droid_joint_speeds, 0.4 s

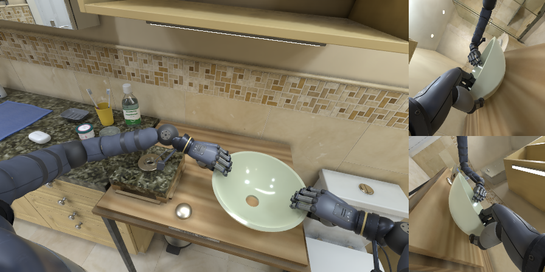R joints 55 71 -60 75 153 -73 -114, 535 -357 969, 38 50 -78, -10 86 50, 26, tips 15 27 124, 21 67 125, 4 68 125, -12 68 122, -28 70 109. L joints 58 24 -62 91 99 -39 -64, 550 -92 971, 33 -54 -77, 20 84 -50, 25, tips 15 -27 124, 21 -67 125, 4 -67 125, -13 -68 122, -28 -70 109. Torso joints 670. Camera 107 -207 1481, 72 31 -62, 44 -89 7

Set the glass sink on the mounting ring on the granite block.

[-0.06, -0.03, 0.00, 0.02, 0.00, 0.06, -0.05, 0.73, 0.000, 0.000, 0.000, 0.000, 0.000, 0.000, 0.000, 0.000, 0.000, 0.000, 0.000, 0.000, 0.000, 0.000, 0.000, -0.05, -0.05, -0.02, -0.05, -0.02, 0.03, -0.05, 0.73, 0.000, 0.000, 0.000, 0.000, 0.000, 0.000, 0.000, 0.000, 0.000, 0.000, 0.000, 0.000, 0.000, 0.000, 0.000, 0.000]
